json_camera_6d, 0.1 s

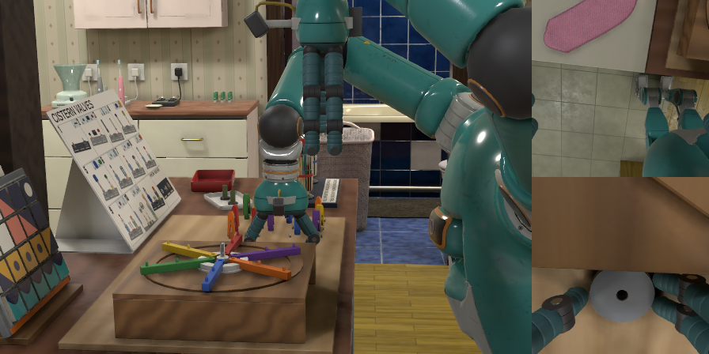R 26 146 1439, 1 98 21, -100 1 2, 50, tips 0 -34 146, 12 33 147, -12 33 147. L 62 -52 935, 2 98 21, 5 -21 98, 126, tips 0 75 145, 12 -74 147, -12 -74 147. Base. Camera 466, -2 -98 -20
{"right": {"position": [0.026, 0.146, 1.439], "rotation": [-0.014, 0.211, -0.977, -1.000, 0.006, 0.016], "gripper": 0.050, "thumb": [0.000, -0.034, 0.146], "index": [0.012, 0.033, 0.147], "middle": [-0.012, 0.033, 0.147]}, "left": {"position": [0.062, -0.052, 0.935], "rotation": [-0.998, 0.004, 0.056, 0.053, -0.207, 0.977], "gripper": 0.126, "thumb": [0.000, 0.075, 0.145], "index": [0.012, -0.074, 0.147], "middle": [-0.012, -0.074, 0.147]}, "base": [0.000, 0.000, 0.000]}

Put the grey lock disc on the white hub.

{"right": {"position": [0.026, 0.147, 1.439], "rotation": [-0.014, 0.211, -0.977, -1.000, 0.008, 0.016], "gripper": 0.031, "thumb": [0.000, -0.030, 0.146], "index": [0.012, 0.028, 0.147], "middle": [-0.012, 0.028, 0.147]}, "left": {"position": [0.062, -0.052, 0.935], "rotation": [-0.998, 0.004, 0.055, 0.053, -0.207, 0.977], "gripper": 0.126, "thumb": [0.000, 0.075, 0.145], "index": [0.012, -0.074, 0.147], "middle": [-0.012, -0.074, 0.147]}, "base": [0.000, 0.000, 0.000]}
